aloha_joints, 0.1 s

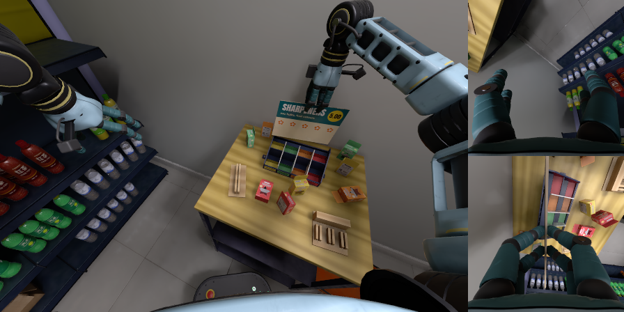R joints 100 43 -83 66 -89 106 42, 568 -313 267, -1 0 -100, -95 33 1, 0, tips 19 -7 131, 19 7 132, -19 6 131, -19 -8 131. L joints 82 65 -55 120 83 -105 -28, 461 270 292, 34 3 -94, -20 98 -4, 112, tips 19 66 131, 19 -66 131, -19 -66 131, -19 66 131. Torso joints 729. Base. Camera 131 -8 574, 64 -7 -77, -10 -99 0
[1.432, 1.135, -0.962, 2.089, 1.454, -1.828, -0.490, 1.00, 0.019, 0.066, 0.131, 0.019, -0.066, 0.131, -0.019, -0.066, 0.131, -0.019, 0.066, 0.131, 1.746, 0.749, -1.455, 1.145, -1.549, 1.845, 0.738, 0.00, 0.019, -0.007, 0.131, 0.019, 0.007, 0.132, -0.019, 0.006, 0.131, -0.019, -0.008, 0.131, 0.729, 0.000, 0.000, 0.000]

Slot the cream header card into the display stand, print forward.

[1.432, 1.136, -0.962, 2.090, 1.454, -1.829, -0.490, 1.00, 0.019, 0.066, 0.131, 0.019, -0.066, 0.131, -0.019, -0.066, 0.131, -0.019, 0.066, 0.131, 1.730, 0.758, -1.463, 1.096, -1.569, 1.817, 0.824, 0.00, 0.019, 0.002, 0.127, 0.019, -0.007, 0.125, -0.019, -0.007, 0.125, -0.019, 0.002, 0.126, 0.729, 0.000, 0.000, 0.000]
